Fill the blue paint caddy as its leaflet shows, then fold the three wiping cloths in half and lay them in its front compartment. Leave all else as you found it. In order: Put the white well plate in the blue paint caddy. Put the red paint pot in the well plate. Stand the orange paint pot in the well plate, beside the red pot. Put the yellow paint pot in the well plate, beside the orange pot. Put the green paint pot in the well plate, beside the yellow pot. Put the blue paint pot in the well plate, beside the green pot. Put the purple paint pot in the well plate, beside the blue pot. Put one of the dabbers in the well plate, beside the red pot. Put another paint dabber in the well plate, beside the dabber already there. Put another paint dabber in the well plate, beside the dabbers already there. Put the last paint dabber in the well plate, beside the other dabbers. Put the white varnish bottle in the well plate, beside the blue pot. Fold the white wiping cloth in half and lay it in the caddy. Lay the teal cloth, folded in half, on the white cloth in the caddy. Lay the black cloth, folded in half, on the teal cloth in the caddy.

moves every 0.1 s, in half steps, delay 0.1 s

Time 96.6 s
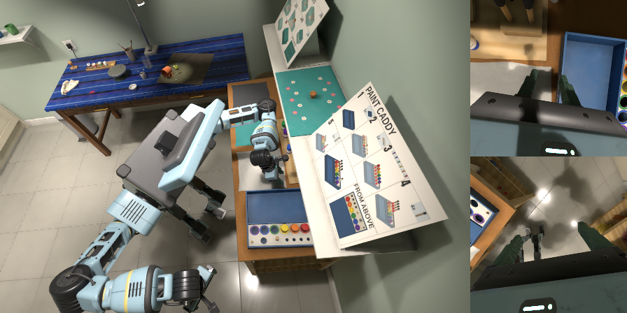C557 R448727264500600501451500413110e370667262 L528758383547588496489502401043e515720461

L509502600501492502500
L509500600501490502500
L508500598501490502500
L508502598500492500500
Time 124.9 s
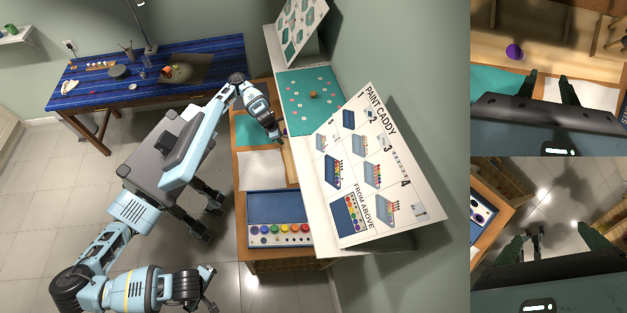C557 R448726264500600500451500413110e370667262 L535759444542591503502502400043e477715511

L518500563e462506518
L514498552500496500500
L510500539
L508500527502498499500
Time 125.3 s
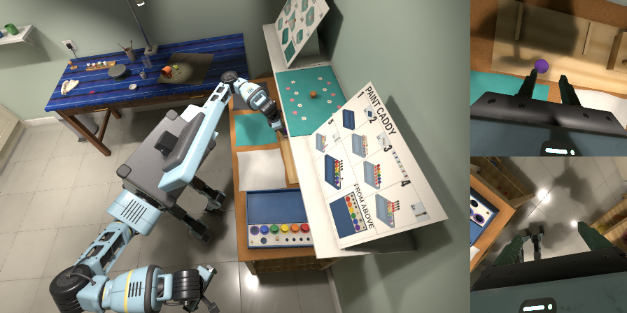C557 R448726264500600500451500413110e370667262 L539759458542591504505502400043e468716516

L504500513
L501500504
hold
L500500500
hold
L502504499
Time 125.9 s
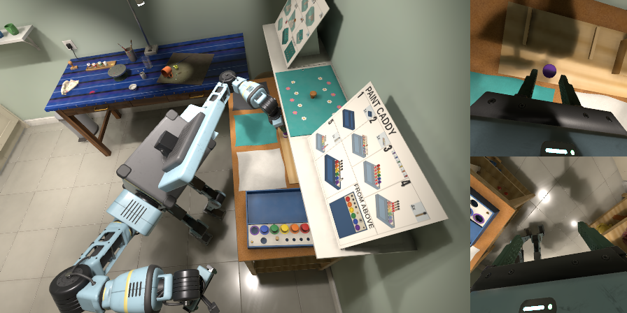C557 R448726264500600500451500413110e370667262 L540759462542591505506503400043e466716516

L504508501
L506514500
L508518499
L511524501498500501500
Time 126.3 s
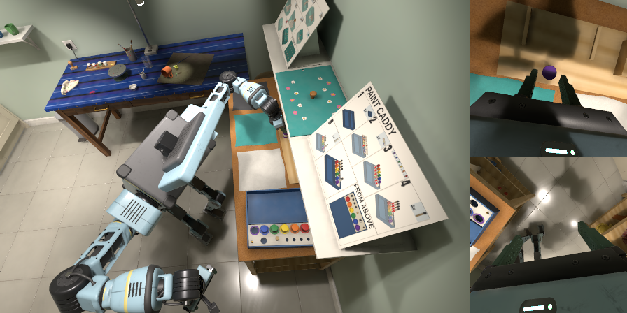C557 R448726264500600500451500413110e370667262 L541761462542591505506503400043e466716516

L513526500
L513524500
L508520499499500498497
L506514500
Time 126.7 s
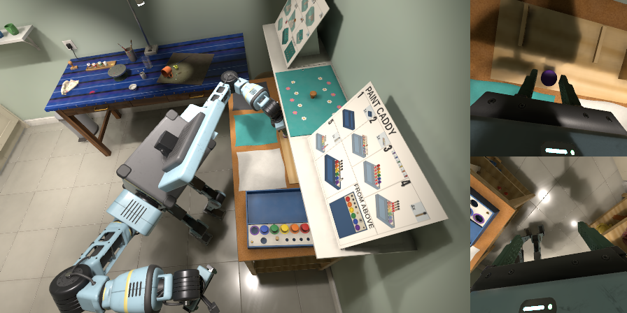C557 R448726264500600500451500413110e370667262 L543766462541591504506502400043e468716516

L504510501
L504506501
hold
hold
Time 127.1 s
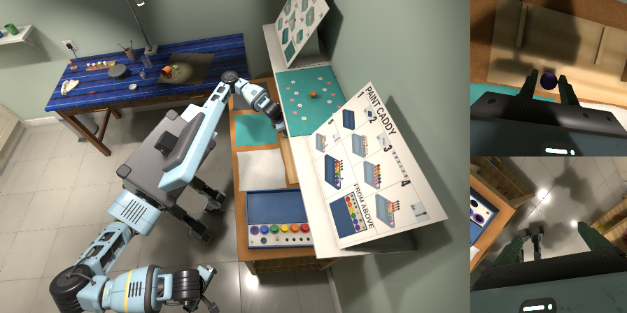C557 R448726264500600500451500413110e370667262 L545768462542591504506502400040e468716515

L500500500500500500492
hold
hold
L500500500500500500492
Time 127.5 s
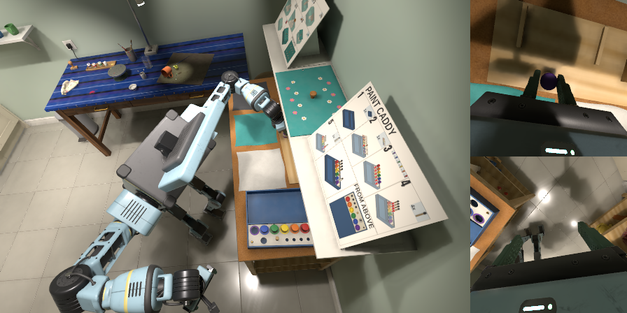C557 R448726264500600500451500413110e370667262 L545768462542591504506502400032e468716515

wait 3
L500500500500500500492
hold
hold
L497490499
L495480497
L492474488
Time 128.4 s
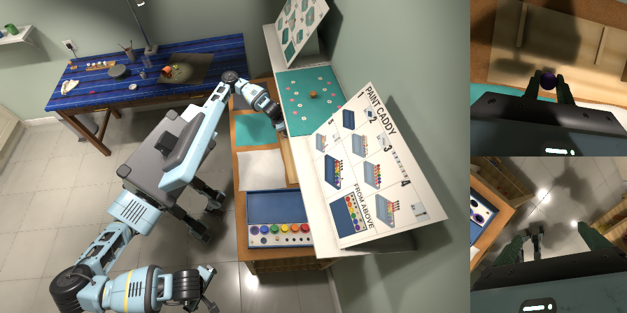C557 R448726264500600500451500413110e370667262 L545768462542591504506502400029e468716516

L490474476500502500500
L487480458501504502500
L482488443501506502500
L477492428500508500500
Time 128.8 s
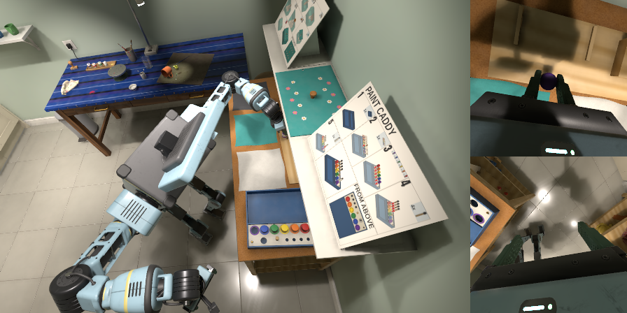C557 R448726264500600500451500413110e370667262 L542762457542591504505502400029e470715515

L475492420500508500500
L473490416500508500500
L473490414500508500500
L473490416500508500500
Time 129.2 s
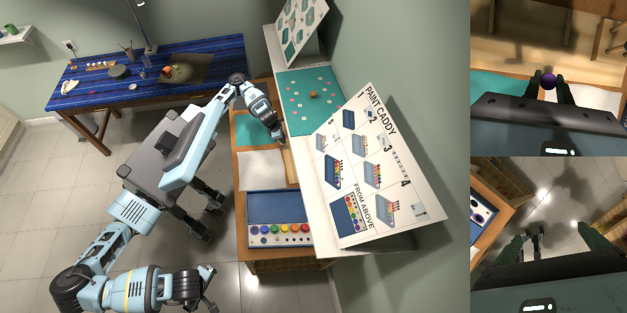C557 R448726264500600500451500413110e370667262 L537761440542591501499502400029e480716509

L473492414500510500500e562494451
L473492414500510500500e563488440
L473490416500508500500
L471492417501508502500
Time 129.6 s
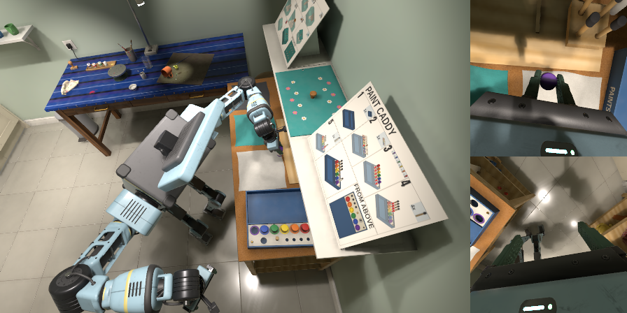C557 R448726264500600500451500413110e370667262 L531759422543591499492502400029e493715498

L469492415500510500500
L468494418500508500500
L466496419500508500500e547492418
L466496419498508501500e541488418
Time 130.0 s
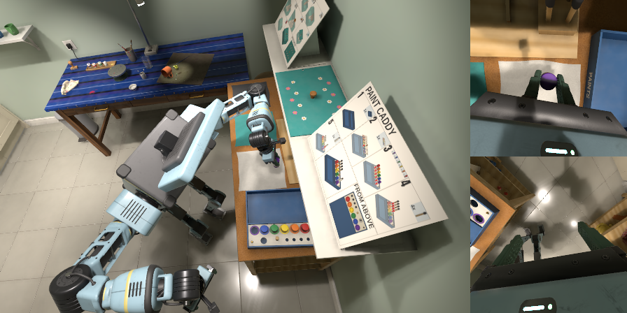C557 R448726264500600500451500413110e370667262 L525757404542591497487503401029e506714483

L465496417498508501500
L465496417500508500500
L466496419500508500500
L466496419500508500500
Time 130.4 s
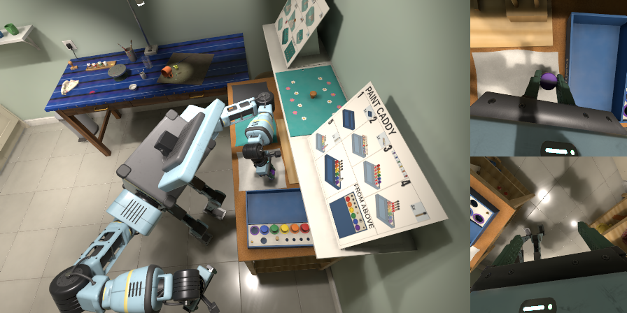C557 R448726264500600500451500413110e370667262 L517756386542591494481502402029e514713464

L466498419500508500500e515488407
L466500419500508500500
L465500417498506501500
L465502417498506501500
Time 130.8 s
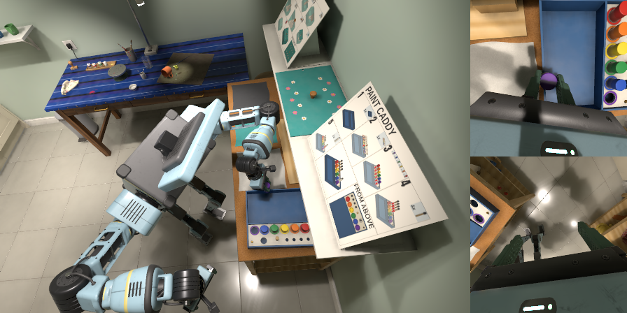C557 R448726264500600500451500413110e370667262 L510756369541591492475503403029e517711444

L468500418500506500500
L468500418500506500500e489496413
L465500417498506501500e484494417
L465500417498506501500e477496415
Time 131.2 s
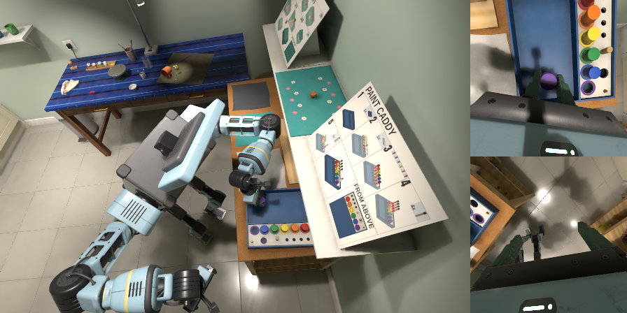C557 R448727264500600500451500413110e370667262 L502756351540591490471502404029e516711424

L466500419499506498500e475494420
L471504427499506498500
L475500435498506501500
L481506447
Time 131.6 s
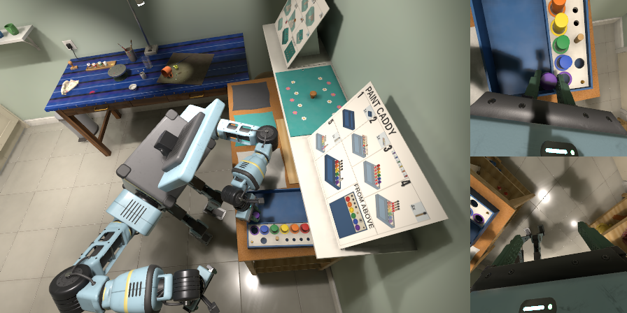C557 R448726264500600500451500413110e370667262 L496756335540591489468503405029e511710407

L489512459500502500500
L495516472
L501514483
L501510491
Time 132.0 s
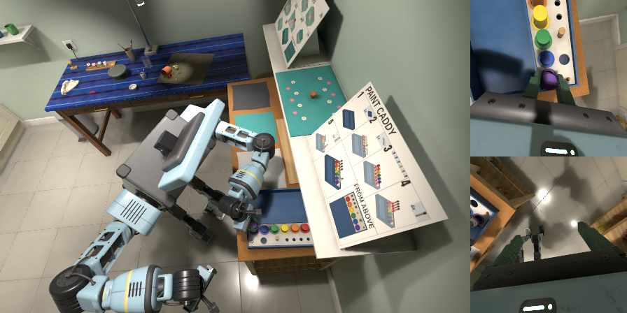C557 R448726264500600500451500413110e370667262 L492758325540591488466502406029e507712399

hold
hold
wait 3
L502502499
L502504499
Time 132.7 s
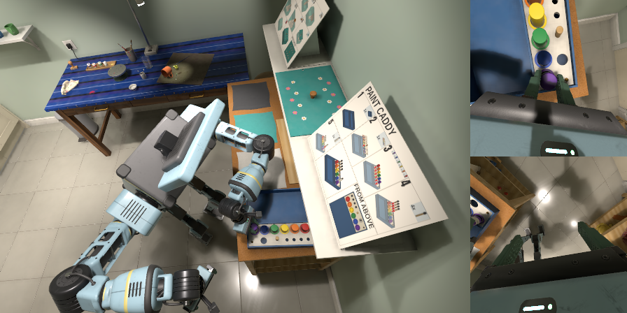C557 R448726264500600500451500413110e370667262 L493760323540591488466502406029e507713398

L501506502
L501506502
L500508500
L499508498
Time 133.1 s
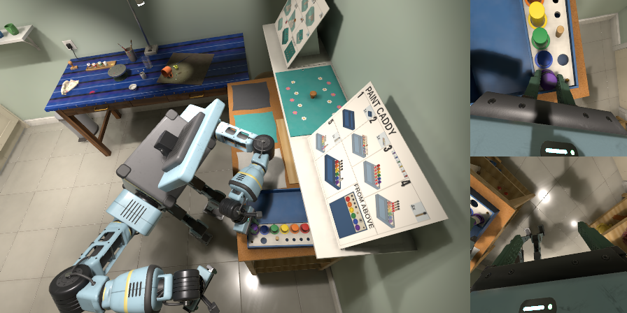C557 R448726264500600500451500413110e370667262 L493761323540591488466502406029e507713398

L500508500
L500508500
L500508500
L498508501
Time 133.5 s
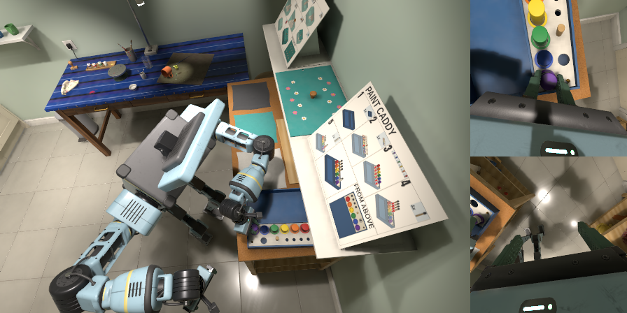C557 R448726264500600500451500413110e370667262 L493762323540591488466502406029e507714398

L498508501
L500508500
L500508500
L500510500
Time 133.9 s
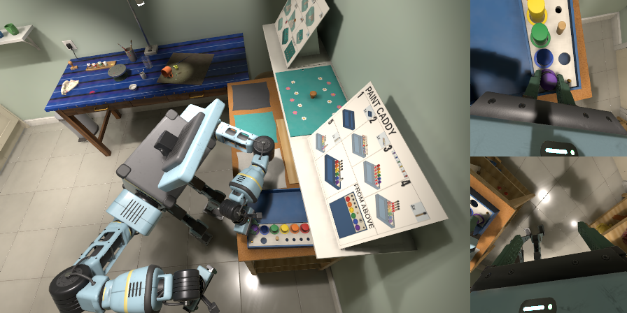C557 R448726264500600500451500413110e370667262 L493764323540591488466502406029e507715398

L500510500
L500508500
L500508500
L500508500
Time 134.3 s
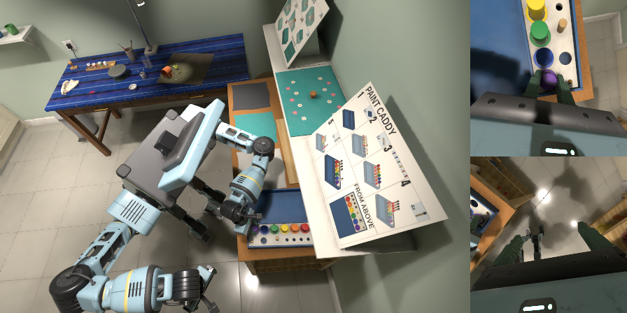C557 R448726264500600500451500413110e370667262 L493766323540591488466502406029e507716398

L500508500e500496500
L500508500
L500508500
L500508500
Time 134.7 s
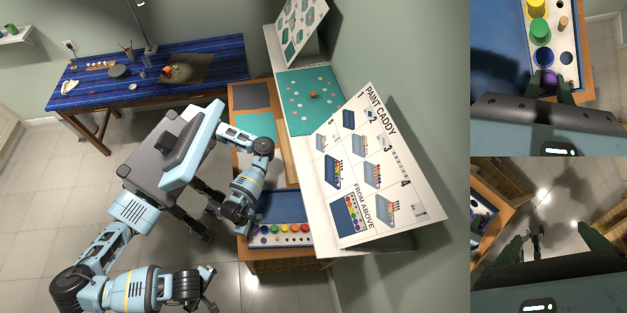C557 R448726264500600500451500413110e370667262 L493768323540591488466502406029e507716398

L500506500
L500500500
hold
hold
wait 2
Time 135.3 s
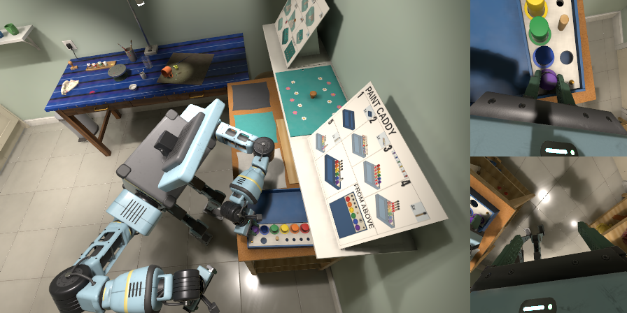C557 R448726264500600500451500413110e370667262 L493769323540591488466502406029e507717398

hold
L500500500500500500511
hold
hold
hold
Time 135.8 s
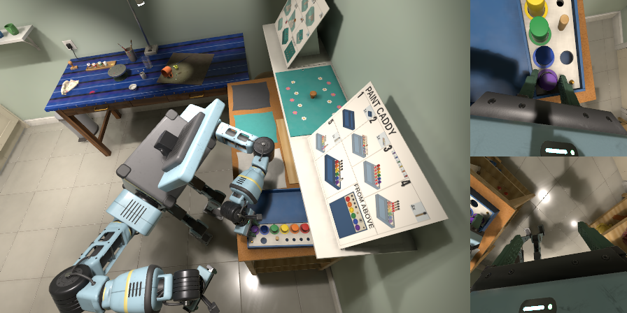C557 R448726264500600500451500413110e370667262 L493769323540591488466502406040e507717398

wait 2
Le500512500
Le497536499
Le496552499
Le493554498
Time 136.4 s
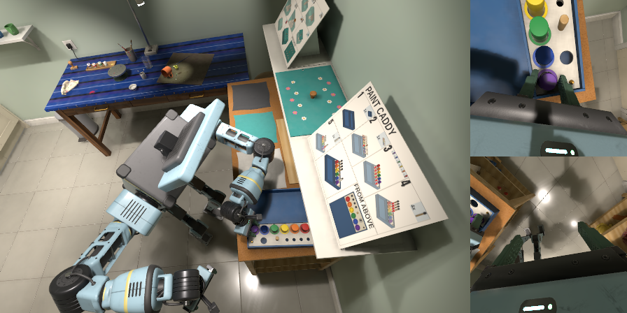C557 R448726264500600500451500413110e370667262 L493769323540591488466502406040e507720398

Le494548500
Le492534496
hold
hold
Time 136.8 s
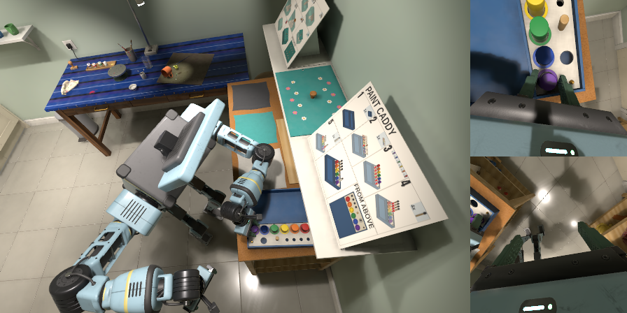C557 R448727264500600500451500413110e370667262 L493769323540591488466502406040e506730398

L498490501e502486499
L494480502e504472499
L490466503e506458498
L492460509e506450500
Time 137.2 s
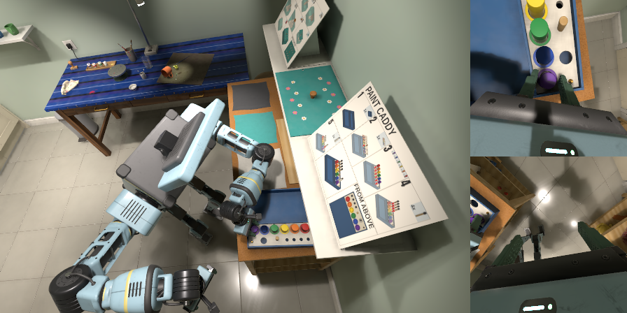C557 R448726264500600500451500413110e370667262 L492767323540591488466502406040e506728398

L510462524499498496500e518440524
L531472545498496494497e524436543
L549482562498494492500e531460566
L562490570497494490497e531482576
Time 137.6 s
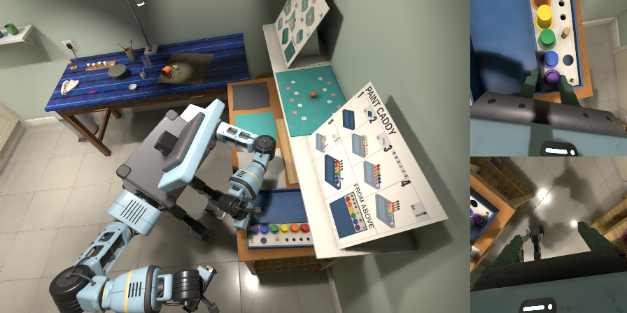C557 R448727264500600500451500413110e370667262 L493760327542590487467502406040e509716402

L567496573499492490500e527492579
L567494573499492490500
L565496574499492490500
L568496575496492489500
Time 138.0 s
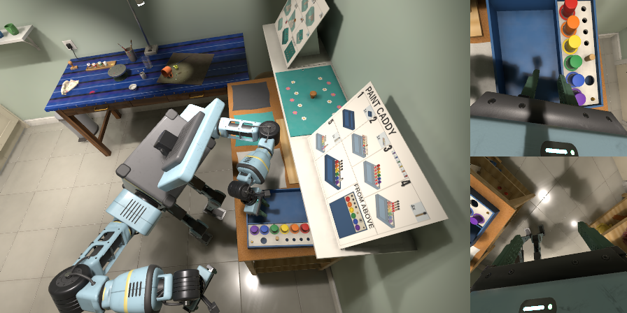C557 R448726264500600500451500413110e370666262 L508757344549586488472503404037e515713420

L567494573496494489497e511498589
L567494573499494490500e505492587
L567494573499492490500e500496586
L569494572497492490500e494498588
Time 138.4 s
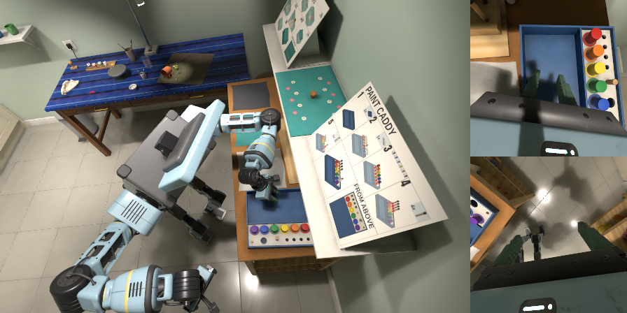C557 R448727264500600501451500413110e370667262 L522756360557582489477503403034e518713438

L567500573499494492500e491502585
L569494570499494490500
L569496570499494490500
L569494571499494490500
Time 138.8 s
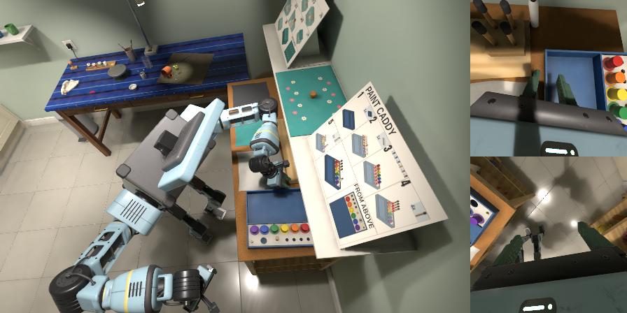C557 R448727264500600500451500413110e370667262 L537755375563577491482503402034e516713457

L560496565499494492500
L553496554498494492500e481496552
L546496544498494492500
L537496538
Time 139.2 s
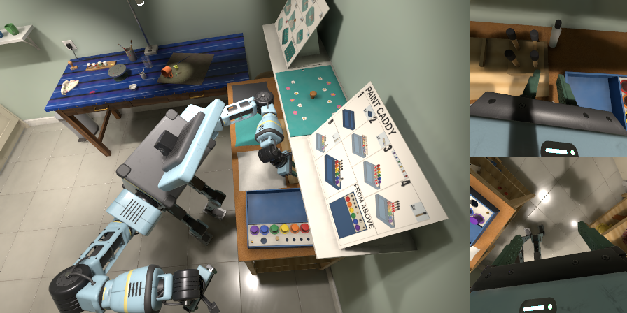C557 R448726264500600500451500413110e370667262 L550754389568573492486502401034e512714470

L526498529501498496500
L519498521
L509500510
L503500503
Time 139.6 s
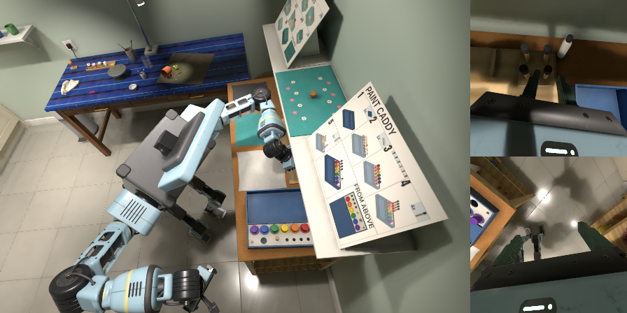C557 R448726264500600500451500413110e370667262 L557754396570571494488503401034e509714476

hold
hold
L504504499500500500497
L508508499
L514512498
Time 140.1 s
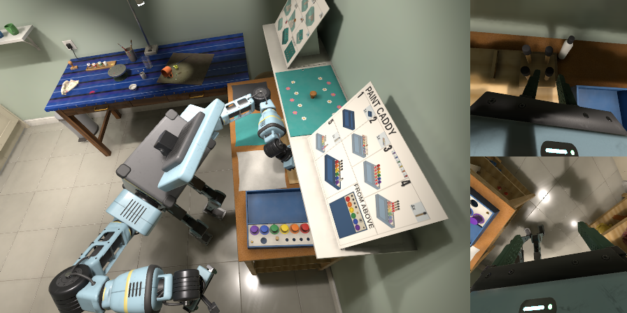C557 R448726264500600500451500413110e370667262 L557754396571571494489503401031e509714476

L518514498498498501500
L518516498
L518516498
L514512498
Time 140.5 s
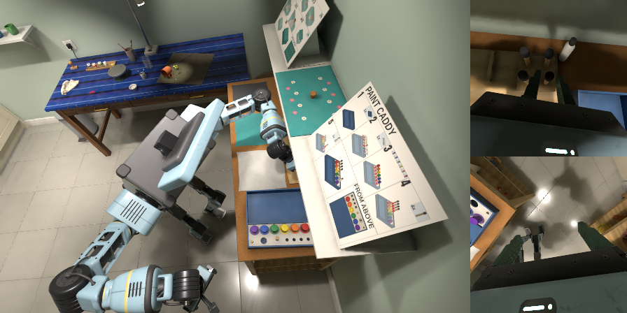C557 R448726264500600500451500413110e370667262 L561757396570571494490502401031e510716475

L510508499
hold
L502502499
L500500500499500498495
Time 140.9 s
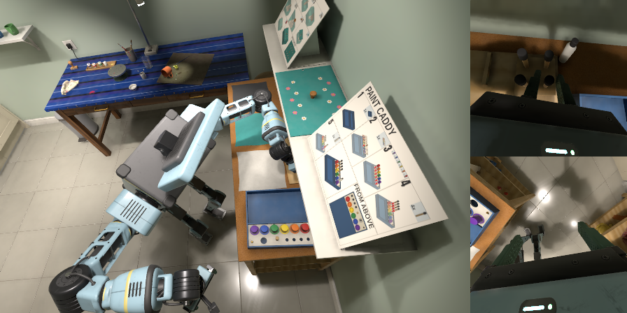C557 R448726264500600500451500413110e370667262 L563759396570571494489502401031e510716475

L500500500
L500500500500500500495
hold
L500500500500500500495
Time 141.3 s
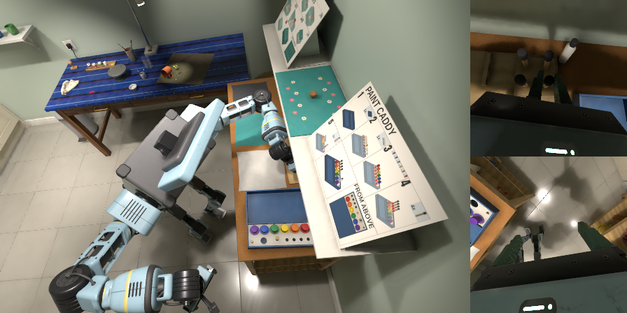C557 R448726264500600500451500413110e370667262 L563759396571570494489502401021e510717475

hold
L500500500500500500495
hold
hold
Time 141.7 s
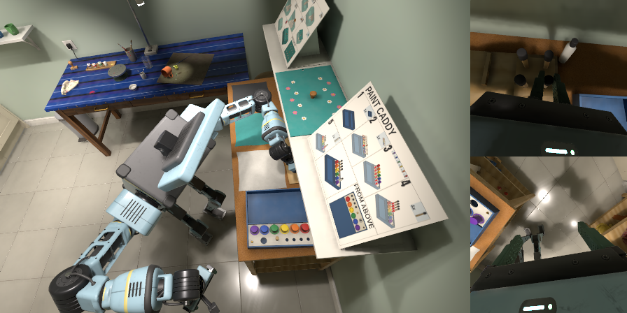C557 R448726264500600500451500413110e370667262 L563759395571570494489502401017e510717475

hold
L500496500
L500492500
L500486500
L500482500
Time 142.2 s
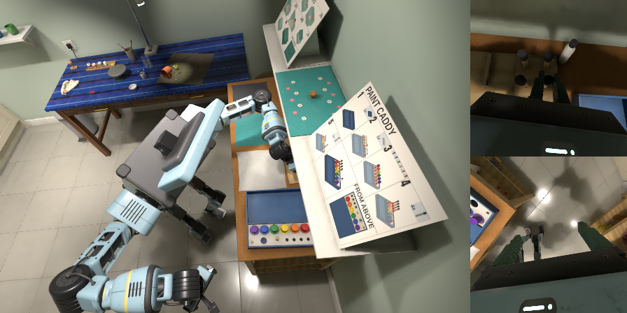C557 R448726264500600500451500413110e370667262 L563758395571571494489502401017e510716475

L500478500
L500478500
L500478500
L500480500
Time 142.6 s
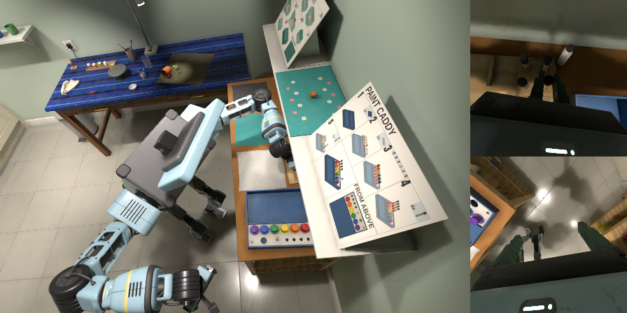C557 R448726264500600500451500413110e370667262 L563753395571570494489502401017e510715475

L500486500
L500490500
hold
hold
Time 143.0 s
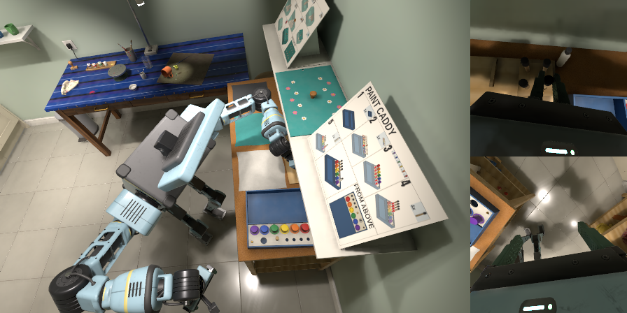C557 R448726264500600500451500413110e370667262 L563750395571570494489502401017e510714475

hold
hold
L499500498e501516497
Le501530497
Le500538500
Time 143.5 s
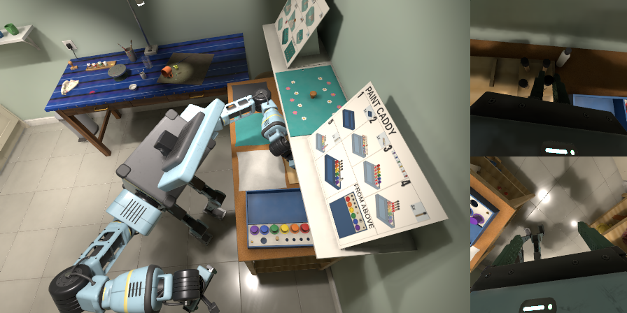C557 R448726264500600500451500413110e370667262 L563750395571571494489502401017e510715475

Le499540498
Le499536498
Le499538496
Le498540494
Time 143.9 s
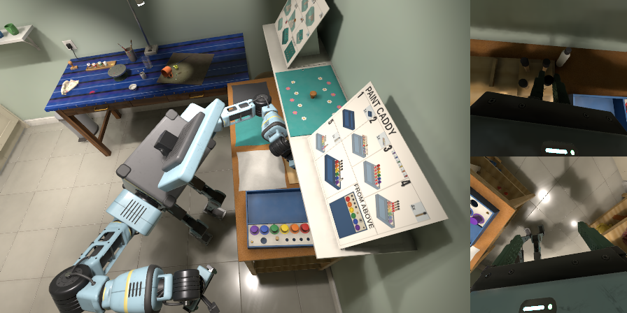C557 R448727264500600500451500413110e370667262 L563750395571571494489502401017e510723474

Le498540492
Le497540490
Le496540489
hold
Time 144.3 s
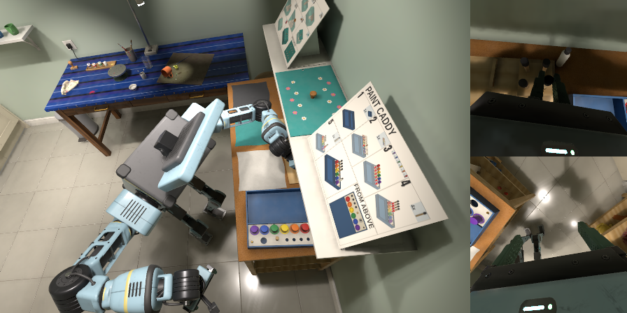C557 R448726264500600500451500413110e370667262 L563750395571571494489502401017e509731472

hold
hold
L498498492499504498500
L495496483499506498500
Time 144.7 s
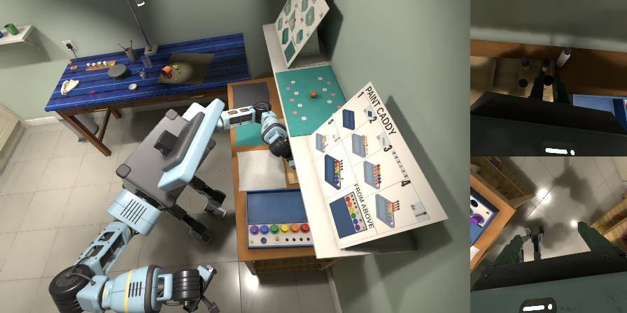C557 R448726264500600500451500413110e370667262 L563750395571570494489502401017e509734471

L490494474499510496500
L487490466499514496500
L484490457500516494500
L482488445499518492500
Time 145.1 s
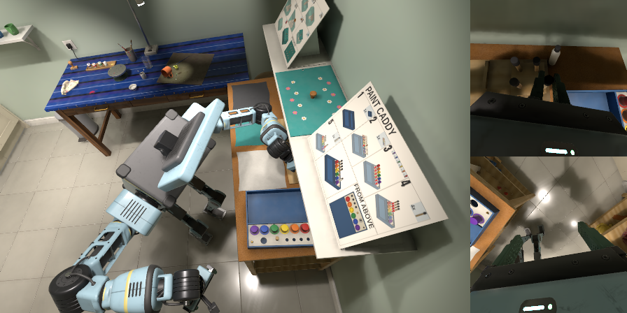C557 R448726264500600500451500413110e370667262 L561749390572569488483502402017e510735469

L484488431498516494500
L487488420499516496500
L487490414499514496500
L489490413499514496500
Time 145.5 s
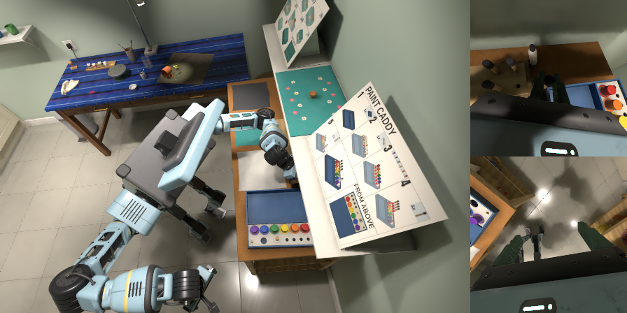C557 R448726264500600500451500413110e370667262 L558746374573565478469502405017e512736460

L487490414499514498500e512496433
L487488414497512497500e510492434
L489488413497512497500
L489490413499514496500
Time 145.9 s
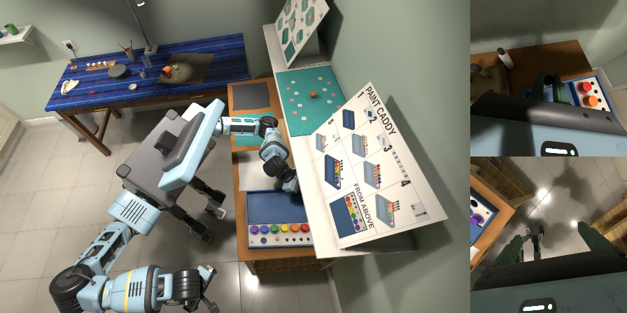C557 R448726264500600500451500413110e370667262 L555744355572563471461502408017e515736446

L487490414499514496500
L490490415
L495494418500496500500
L495498420501484504500e487478399
